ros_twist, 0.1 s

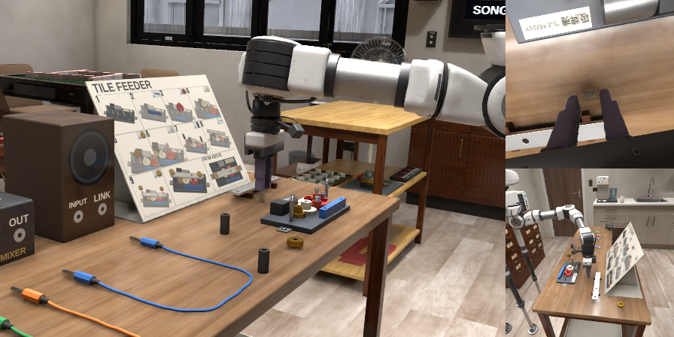R 722 -274 43, -1 1 -100, 8 100 1, 25. Base. Camera 275 961 373, 35 -91 -22, -93 -37 5

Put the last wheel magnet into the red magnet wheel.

twist: {linear: {x: 0.001, y: 0.000, z: -0.024}, angular: {x: 0.00, y: 0.00, z: 0.00}}
gripper: {position: 0.025}
cmd_vel: {linear: {x: 0.000, y: 0.000}, angular: {z: 0.00}}
